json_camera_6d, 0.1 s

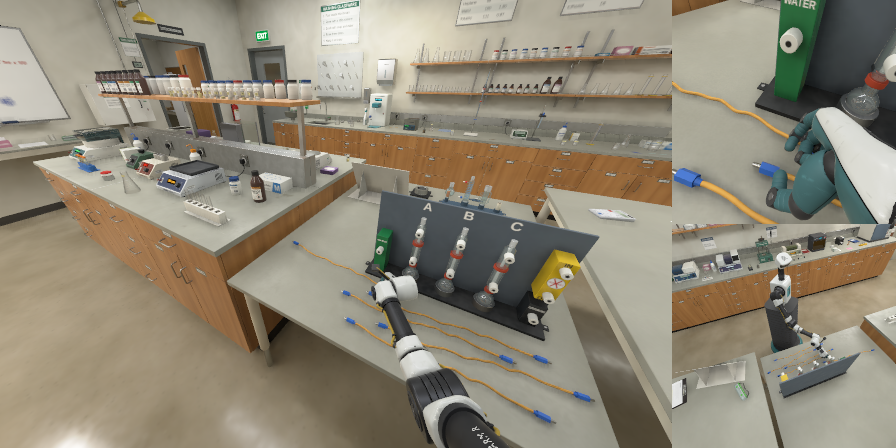R 162 263 900, -43 62 65, 46 -46 76, 14, tips 18 26 106, 17 67 108, 6 44 74, -10 40 66, -22 39 60. Base. Head -16 30. Camera 738, 0 -85 -53
{"arm": {"position": [0.162, 0.263, 0.900], "rotation": [-0.772, -0.629, 0.089, 0.463, -0.462, 0.756], "gripper": 0.014, "thumb": [0.018, 0.026, 0.106], "index": [0.017, 0.067, 0.108], "middle": [0.006, 0.044, 0.074], "ring": [-0.010, 0.040, 0.066], "little": [-0.022, 0.039, 0.060]}, "base": [0.000, 0.000, 0.000], "head": [-0.280, 0.529]}

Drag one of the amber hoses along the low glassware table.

{"arm": {"position": [0.161, 0.266, 0.903], "rotation": [-0.772, -0.629, 0.089, 0.463, -0.463, 0.756], "gripper": 0.014, "thumb": [0.017, 0.026, 0.106], "index": [0.017, 0.067, 0.108], "middle": [0.006, 0.044, 0.075], "ring": [-0.010, 0.040, 0.066], "little": [-0.021, 0.039, 0.060]}, "base": [0.000, 0.000, 0.000], "head": [-0.280, 0.529]}
